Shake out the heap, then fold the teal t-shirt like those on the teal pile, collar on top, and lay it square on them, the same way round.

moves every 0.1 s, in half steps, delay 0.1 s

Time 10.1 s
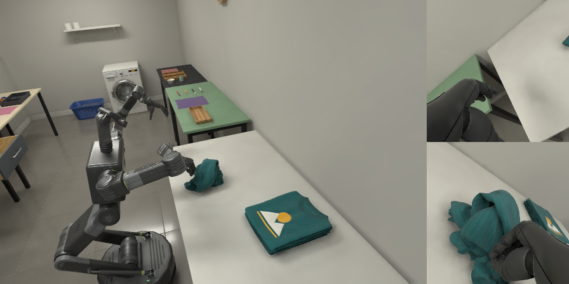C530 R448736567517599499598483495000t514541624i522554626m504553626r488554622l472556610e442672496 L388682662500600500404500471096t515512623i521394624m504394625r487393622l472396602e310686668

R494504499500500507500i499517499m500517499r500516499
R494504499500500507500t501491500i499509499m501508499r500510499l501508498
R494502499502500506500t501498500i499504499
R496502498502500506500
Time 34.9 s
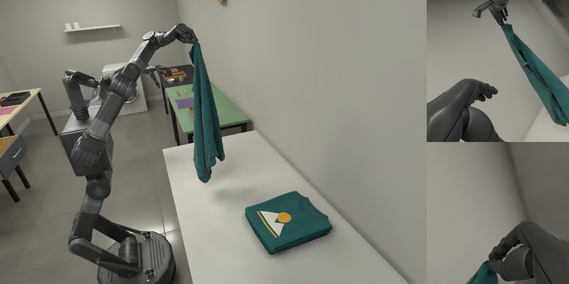C530 R475543555582547466543412482000t516537625i521550626m508548625r489542619l472549609e399579510 L415608629559574469434567534096t515512623i521394624m504394625r487393622l472396602e302619663

hold
hold
hold
hold
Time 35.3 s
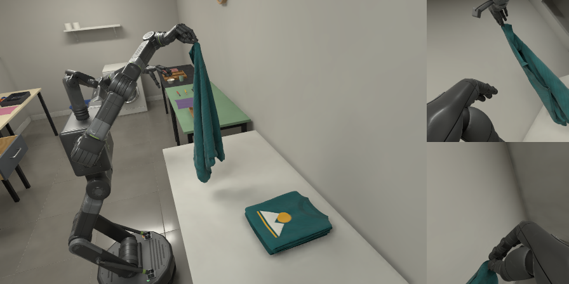C530 R475543555582547466543412482000t516537625i521550626m508548625r489542619l472549609e399579510 L415608629559574469434567534096t515512623i521394624m504394625r487393622l472396602e302619663

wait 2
L498502501498500501500
L497510507496498505500
L497522514494494509500
L497530518493490512500
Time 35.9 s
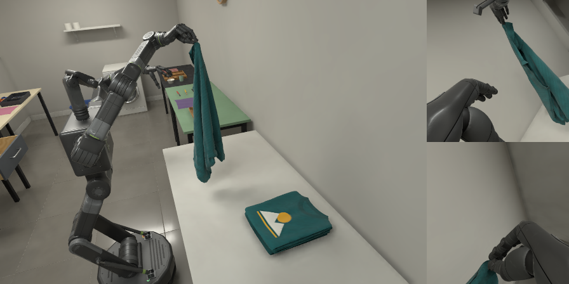C530 R475543555582547466543412482000t516537625i521550626m508548625r489542619l472549609e399579510 L415610630558575468432566532096t515512623i521394624m504394625r487393622l472396602e302620663

L498540523490486514500
L497550528486484519500
L496560531482482521500
L497570533482480524500
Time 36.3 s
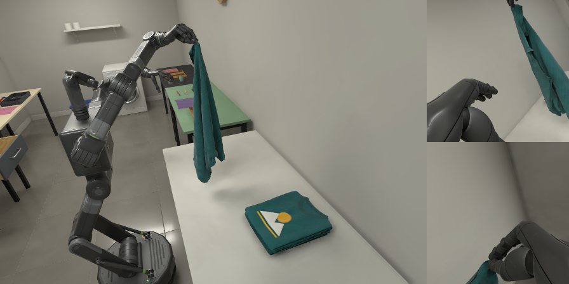C530 R475543555582547466543412482000t516537625i521550626m508548625r489542619l472549609e399579510 L415619636552578467423560520096t515512623i521394624m504394625r487393622l472396602e300625664

L502578532480476525500
L505584530477474527500
L507590526475472528500
L511594521473470529500e509568503
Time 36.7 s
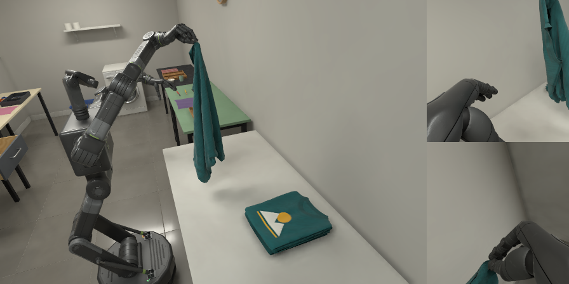C530 R475543555582547466543412482000t516537625i521550626m508548625r489542619l472549609e399579510 L415635642544581462412547498096t515512623i521394624m504394625r487393622l472396602e300635665

L516598514473466529500e520576501
L524596504472464527500e526578500
R500498496 L531596497473462525500e534572497
L537590488474462522500e540568496
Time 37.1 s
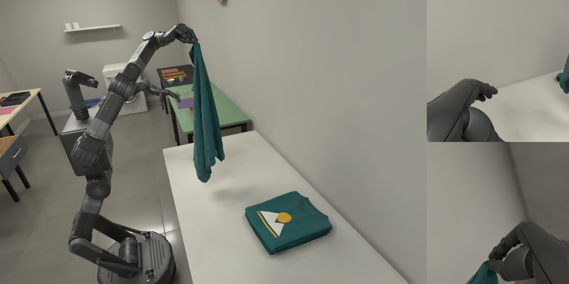C530 R475543555582547466543412482000t516537625i521550626m508548625r489542619l472549609e399579509 L418655645538581456408526469096t515512623i521394624m504394625r487393622l472396602e304649665

L544582479473462517500e545566492
L550572470475460513500e553564490
L555558460477460508500e562558486
L559544451479460501500e566552484
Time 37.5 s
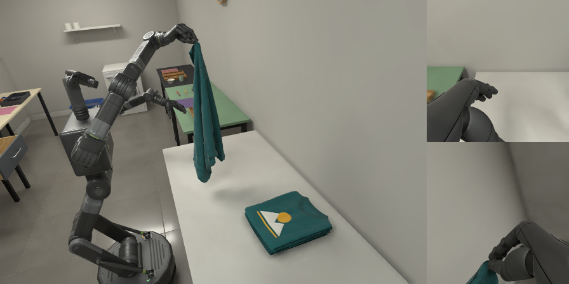C530 R476543555581547466543412482000t516537625i521550626m508548625r489542619l472549609e399579510 L428672641541577452418508443096t515512623i521394624m504394625r487393622l472396602e313663664

L561532444481462496500e569544482
L560522435483464492500e572540480
L557518426485466491500e576536475
L550514418485468488500e577532472
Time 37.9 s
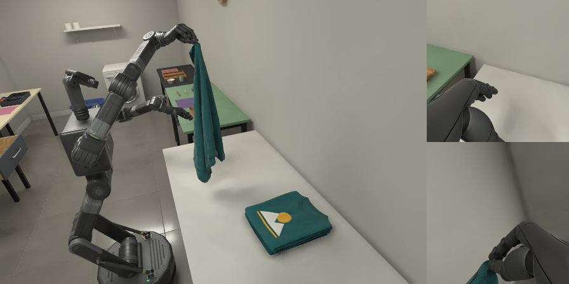C530 R476543555581547466544412482000t516537625i521550626m508548625r489542619l472549609e398579510 L441678629555570454435501424096t515512623i521394624m504394625r487393622l472396602e328673660

L544506413488470484500e578526469
L533500410491472482500e574522467
L524494408491474479500e571516466
L514490410492478477500e564512466
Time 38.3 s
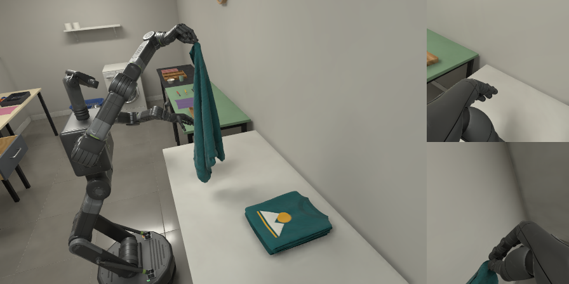C530 R476543555581547466544412483000t516537625i521550626m508548625r489542619l472549609e398579510 L450680612570560462452500412096t515512623i521394624m504394625r487393622l472396602e343678654

L507482415490482473500e559506469
L501474421489486472500e554504470
L496470427489488472500e550502470
L493470433490492473500e544500472
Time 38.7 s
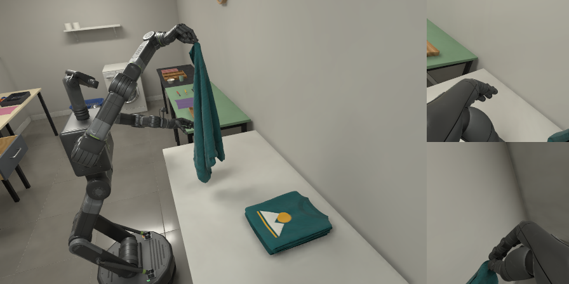C530 R476543555581547466544412482000t516537625i521550626m508548625r489542619l472549609e398579510 L452676596584543467463501407096t515512623i521394624m504394625r487393622l472396602e355680647

L489470443491494475500e537498476
L488474451490496478500e530498481
L488476460491498482500e522498483
L492482472494498487500e517496486
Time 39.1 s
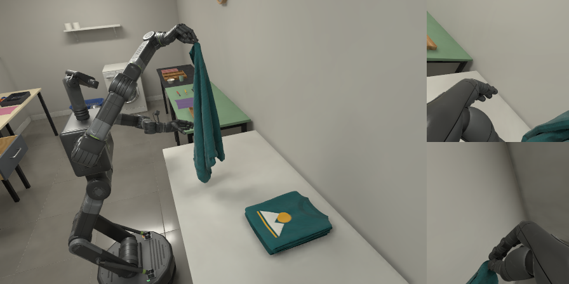C530 R476543555581547466544412482000t516537625i521550626m508548625r489542619l472549609e398579510 L450670585591526469468501405096t515512623i521394624m504394625r487393622l472396602e363680642

L494488483497500492500e509498492
Le503500498
L498496497499500498500
hold
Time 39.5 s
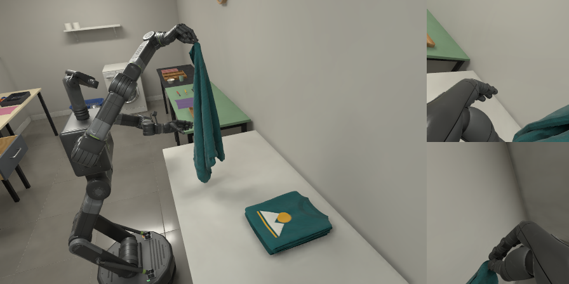C530 R476543555581547466543412482000t516537625i521550626m508548625r489542619l472549609e398579510 L449668583593521468468500405096t515512623i521394624m504394625r487393622l472396602e366680641

hold
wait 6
L502496496t500496501i500504501m500504500r500505500l500503502
L507496493500502500500t500490501i500510501m500510500r500510500l500507504e500508493
L513494491500504500500t500489501i500512501m500512500r500512500l500509504e499514491
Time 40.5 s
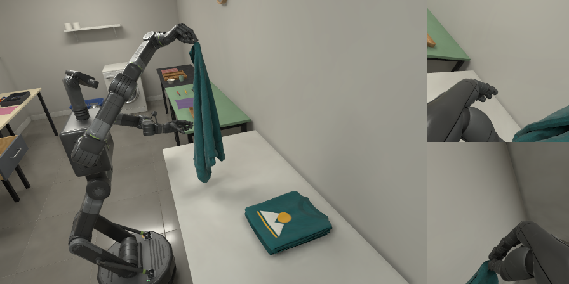C530 R476543555582547466543412482000t516537625i521550626m508548625r489542619l472549609e398579510 L450668583593521469468500405096t515510624i521397625m504396625r488396622l472397603e366680640

L516494492500504500500t500487500i500512500m500512500r500512500l501509504e499514491
L516490492501504497500t500488500i500511500m500512500r500512500l501508503e501512490
L516490492501504497500t500488500i500511500m500512500r500512500l500509502e501512487
L519492493500504500500t500487500i500511500m500512500r500512500l500509501e502512489
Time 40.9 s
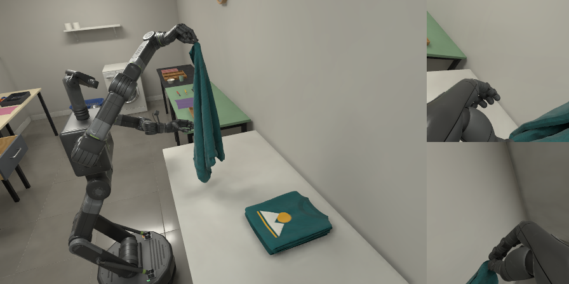C530 R476543555582547466543412482000t516537625i521550626m508548625r489542619l472549609e398579510 L453666581592520466465500406067t515494624i521413626m504412625r488412622l473408608e366682638

L519492493500504500500t500496500i500501500m500501500r500505500l500507501e504510488
L518492491499504498500t501484498i500507499m500503499r500504500l500506500
L516492492499504498500t500499500i500504500m500504500r500503500l500505500
L516492492500504500500t500498500m500505500
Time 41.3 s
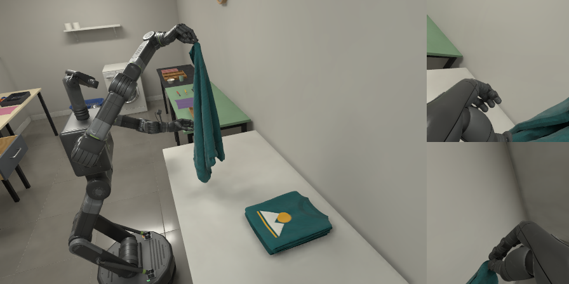C530 R476543555581547466543412482000t516537625i521550626m508548625r489542619l472549609e398579510 L457665580591520463462500407046t516481624i521421625m504418625r488420622l473419609e367684636

L517492494502504499500t499502500i500500501m500501500r500502500
L518492491501504497500t501486498i500507499m500502499
L518492491499504498500t500501500i500501500m500502500
L518490491500504500500
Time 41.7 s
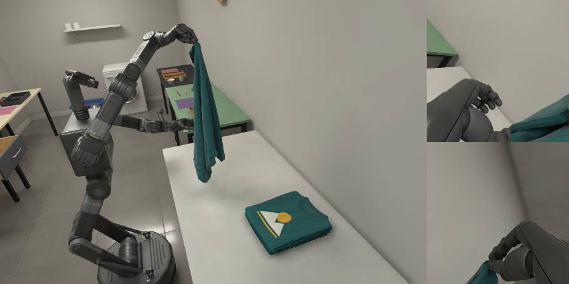C530 R476543555582547466543412482000t516537625i521550626m508548625r489542619l472549609e398579510 L461664579590519461460500408037t516476623i521426625m504422625r488423622l472421609e368684635

L519490493500504500500t499508501
L519492493500504500500
L516492492499504498500i500499500
L516492492499504498500e510488501
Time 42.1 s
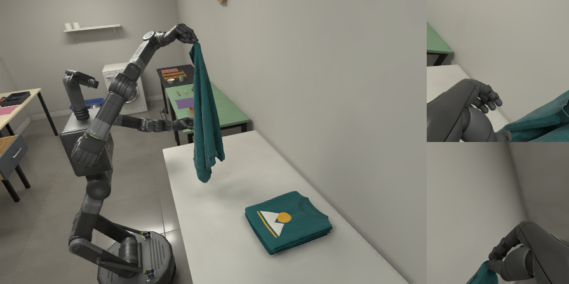C530 R476543555581547466543412482000t516537625i521550626m508548625r489542619l472549609e398579510 L465663578589519458457500410044t515483624i521424626m504424625r488423622l472421609e370683634

L516492492499504498500e510488501
L519492493502504499500
L518492491502504499500
L518490491500506500500
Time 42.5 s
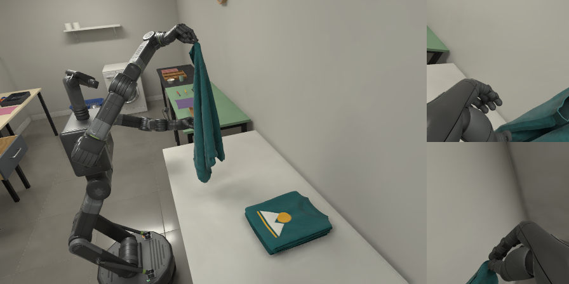C530 R476543555581547466543412482000t516537625i521550626m508548625r489542619l472549609e398579510 L469662577588518456455500411044t515483624i521424626m504424625r488423622l472421609e372681634

L516492492
L513494494500504500500
L508496495
L505496497
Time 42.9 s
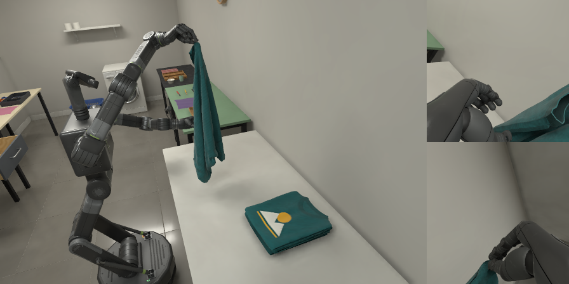C530 R476543555581547466543412482000t516537625i521550626m508548625r489542619l472549609e398579510 L472661576586518453452500412044t515483624i521424626m504424625r488423622l472421609e374680633

hold
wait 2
L500496496
L505496492
L510498489
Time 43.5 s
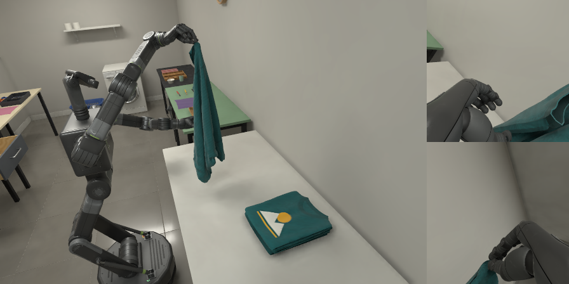C530 R476543555582547466543412482000t516537625i521550626m508548625r489542619l472549609e398579510 L473661575586518453452500412044t515483624i521424626m504424625r488423622l472421609e374680633

L512498490
L515498490
L516498492
L516500495
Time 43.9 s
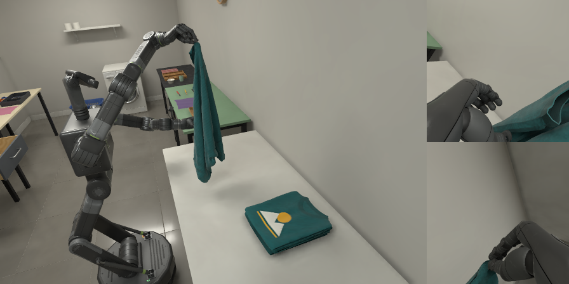C530 R476543555581547466543412482000t516537625i521550626m508548625r489542619l472549609e398579510 L476661574586518453452500412044t515483624i521424626m504424625r488423622l472421609e376679631

L516500495
L517502496
L517502496e507494496
L516504499e505494497
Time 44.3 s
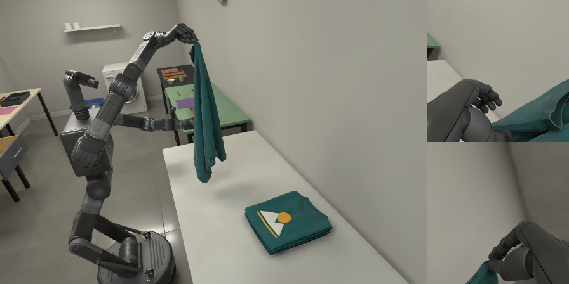C530 R476543555581547466543412482000t516537625i521550626m508548625r489542619l472549609e398579510 L479661573586518453452500412044t515483624i521424626m504424625r488423622l472421609e378679629

L513506499e505496497
L512510500
L512510500
L510512501
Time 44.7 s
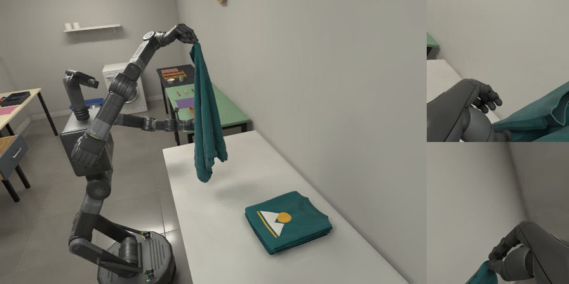C530 R476543555581547466544412482000t516537625i521550626m508548625r489542619l472549609e398579510 L483663573586518453452500412044t515483624i521424626m504424625r488423622l472421609e379679628

L507514500
L507516503
L504514502
L504512502
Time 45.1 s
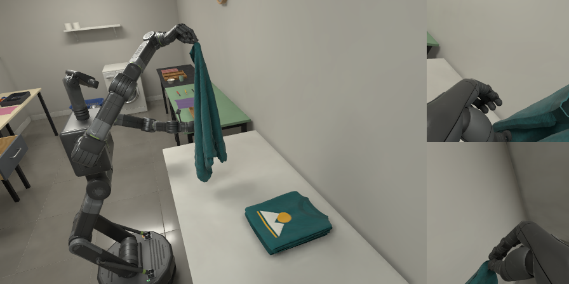C530 R476543555581547466544412482000t516537625i521550626m508548625r489542619l472549609e398579510 L485666574586518453452500412044t515483624i521424626m504424625r488423622l472421609e378680627

L501508502
hold
hold
hold
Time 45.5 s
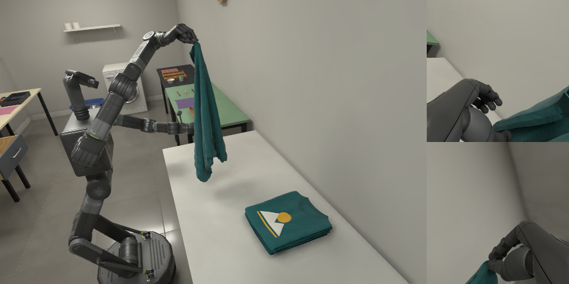C530 R476543555582547466543412482000t516537625i521550626m508548625r489542619l472549609e398579510 L486668575586518453452500412044t515483624i521424626m504424625r488423622l472421609e378681627

hold
hold
hold
L497496499
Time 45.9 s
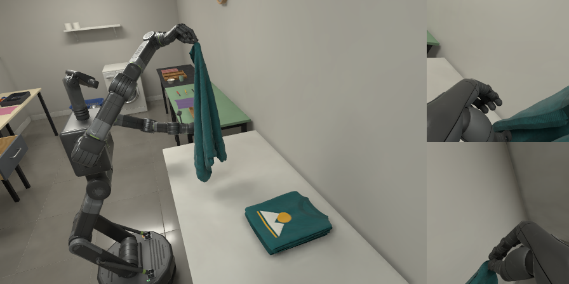C530 R476543555582547466543412482000t516537625i521550626m508548625r489542619l472549609e398579510 L486668575586518453452500412044t515483624i521424626m504424625r488423622l472421609e378681627

hold
hold
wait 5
Lt500495500i500506500m500505500r500505500l500506500
hold
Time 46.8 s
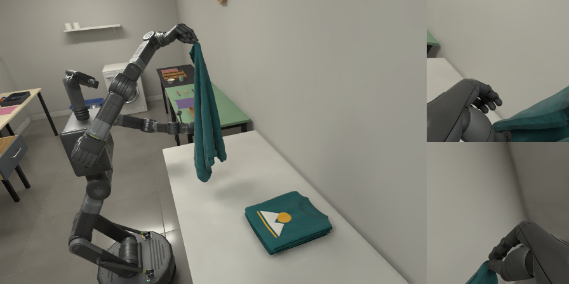C530 R476543555581547466543412482000t516537625i521550626m508548625r489542619l472549609e398579510 L485668575586518453452500412044t515483624i521424626m504424625r488423622l472421609e378681627

Lt500495500i500506500m500505500r500505500l500506500
Lt500496500i500506500m500505500r500505500l500505500
Lt500496500i500506500m500505500r500505500l500505500
Lt500496500i500506500m500505500r500505500l500505500
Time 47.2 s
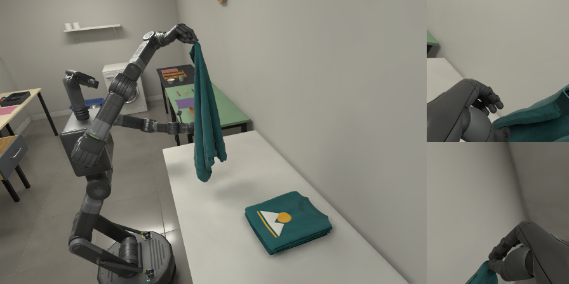C530 R476543555581547466543412482000t516537625i521550626m508548625r489542619l472549609e398579510 L485668575586518453452500412031t515477624i521432626m504431625r488430622l472429609e378681627

Lt500496500i500506500m500505500r500505500l500505500
Lt500496500i500506500m500505500r500505500l500505500
Lt500495500i500506500m500505500r500505500l500505500
Lt500495500i500506500m500505500r500505500l500505500
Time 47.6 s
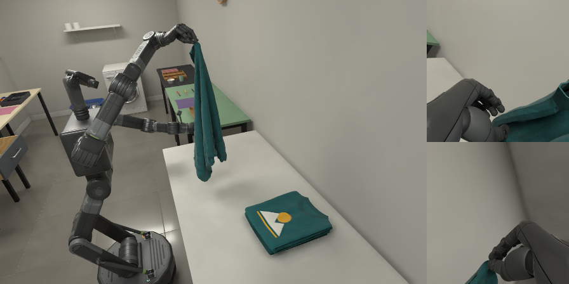C530 R476543555581547466543412482000t516537625i521550626m508548625r489542619l472549609e398579510 L485668575586518453452500412019t515472624i521439626m504437625r488436622l472435609e378681627

Lt500495500i500507500m500505500r500505500l500505500
Lt500495500i500507500m500505500r500505500l500505500
Lt500495500i500507499m500505500r500505500l500505500
Lt500495500i500507498m500505500r500505500l501505500
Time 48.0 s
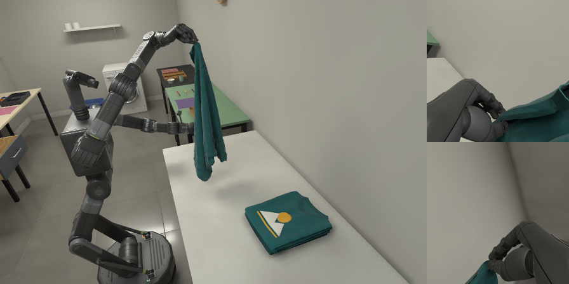C530 R476543555581547466543412482000t516537625i521550626m508548625r489542619l472549609e398579510 L485668575586518453452500412006t515466625i521447626m504443625r488442622l472441609e378681627

Lt500495500m500505500r500505500l501505500
Lt500494500m500505500r500505500l500505500
Lt500493499i500503499m500505500r500506500l500505500
Lt500491499m500505500r500506500l500504500
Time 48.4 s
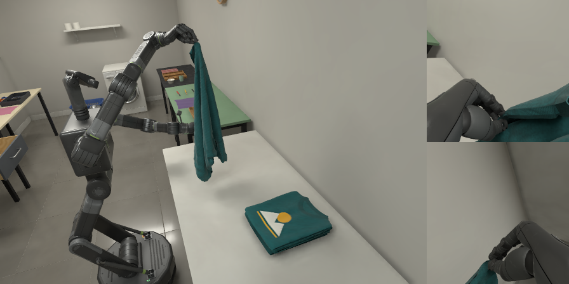C530 R476543555581547466543412482000t516537625i521550626m508548625r489542619l472549609e398579510 L485668575586518453452500412000t515464625i521450625m504449626r488448622l472448609e378681627

Lt501488496i499505498m500503498
Lt502473489i498514494m500507496
Lt505461479i497521490m501511493
Lt505458477i496523489
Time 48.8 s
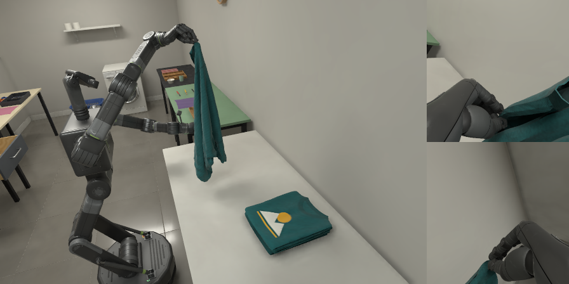C530 R476543555581547466543412482000t516537625i521550626m508548625r489542619l472549609e398579510 L485668575586518453452500412000t515461625i523449626m503451625r488453622l472451609e378681627

hold
hold
Li496524488m502511494
Lt505459477m502512494
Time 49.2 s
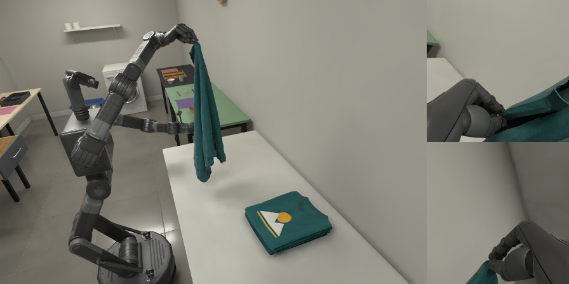C530 R476543555581547466543412482000t516537625i521550626m508548625r489542619l472549609e398579510 L485668575586518453452500412000t515460625i522449626m503451625r488453622l472451609e378681627

hold
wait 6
R495494489501498502500 L493490507504500500500
R497490481501494502500 L486480516512502500500
R496484467501488502500 L478468528520504501500e489468543
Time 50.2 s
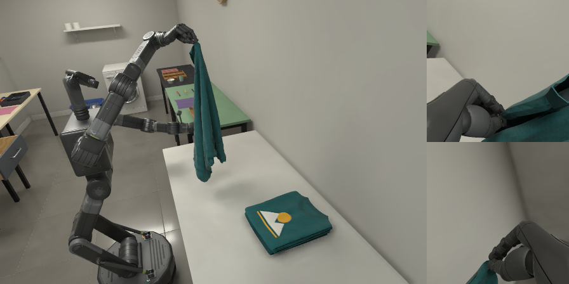C530 R476543555581547466544412483000t516537625i521550626m508548625r489542619l472549609e398579509 L485668575586518453452501412000t515460625i522449626m504451626r488453622l472451609e378680627

R494484461500484504500 L471460536525504503500e484458553
R495484456500484504500 L469452544528504503500e479454556
R497488454500484504500 L469450544528504503500e477452553
R499494453500484504500 L468448547527504502500e474450552
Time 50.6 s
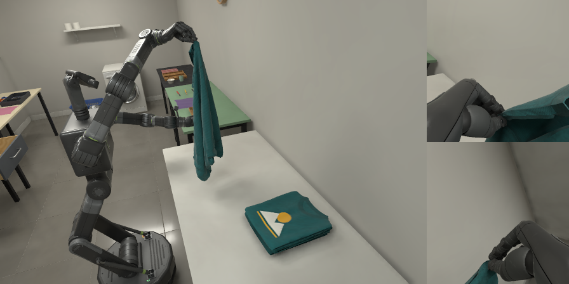C530 R475541548583549474547413486000t516537625i521550626m508548625r489542619l472549609e400575497 L480661583585527454450514415000t515460625i522449626m504451626r488453622l472451609e374673637

R500498452499484506500 L465446546527504502500
R501498454499486506500 L465444546525504503500
R500498452500486504500 L467442545525504503500
R500500455500486504500 L467442545525504503500
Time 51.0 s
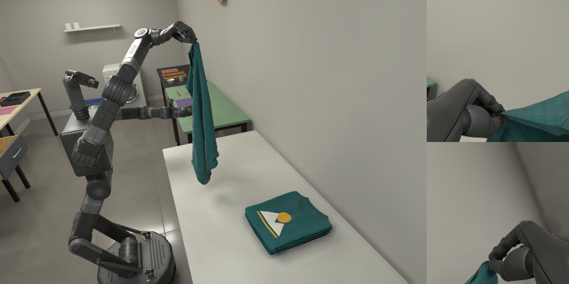C530 R476541540584552483552415492000t516537625i521550626m508548625r489542619l472549609e403575483 L474651593583536458447528420000t515460625i522449626m504451626r488453622l472451609e369663647

R501502454500486504500 L467440545525504503500e464444540
R502504456500486504500 L469440544523504502500e462446537
R504508455500486504500 L469438544523504502500e463448531
R502512456500488504500 L469438541523504502500e460452530
